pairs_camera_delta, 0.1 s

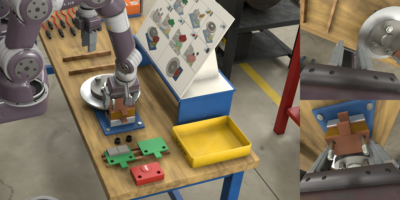R -102 5 1660, -17 55 81, -93 18 -32, 84. L -215 -193 1762, -6 80 59, 58 51 -63, 32. Base. Camera 1070, 6 -81 -59

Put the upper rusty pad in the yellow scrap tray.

R: position x=+1 y=-13 z=-9 rotation rx=+0.1 ry=+0.0 rz=-0.1 grip=-10 | L: position x=+0 y=+0 z=+0 | base forward=+0 left=+0 turn_left=+0.0
